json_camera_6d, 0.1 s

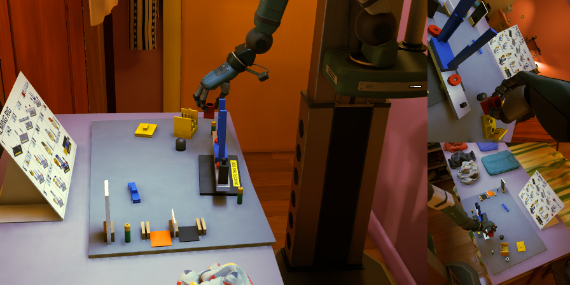R -10 -107 1790, -18 75 63, -92 10 -38, 21, tips 15 29 124, 24 65 125, 6 65 124. Base. Camera 885, 4 -89 -46
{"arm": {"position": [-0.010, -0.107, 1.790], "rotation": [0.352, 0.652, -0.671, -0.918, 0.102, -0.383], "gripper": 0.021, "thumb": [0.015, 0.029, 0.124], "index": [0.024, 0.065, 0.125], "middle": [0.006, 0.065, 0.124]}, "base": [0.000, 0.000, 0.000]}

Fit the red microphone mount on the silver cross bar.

{"arm": {"position": [0.013, -0.091, 1.777], "rotation": [0.389, 0.639, -0.663, -0.902, 0.119, -0.414], "gripper": 0.006, "thumb": [0.020, 0.059, 0.112], "index": [0.022, 0.049, 0.119], "middle": [0.006, 0.052, 0.119]}, "base": [0.000, 0.000, 0.000]}
